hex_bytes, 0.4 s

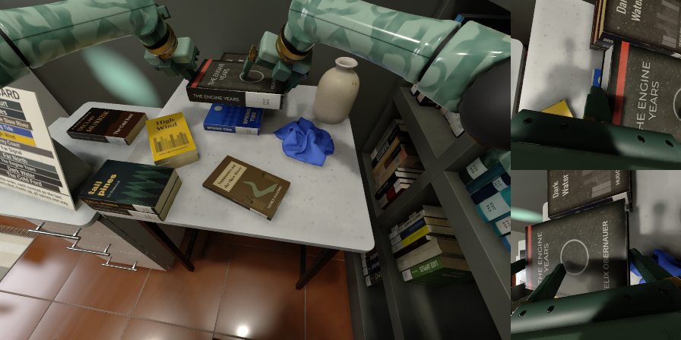R 31 278 517, -32 81 49, 94 34 4, 110. L -171 300 558, 24 87 42, 96 -16 -22, 0. Base. Head 9 52. Camera 1189, 0 78 62, 100 0 0

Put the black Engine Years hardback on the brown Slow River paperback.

8028038088008008000128027FD808800800800FFF80080B7FD800800
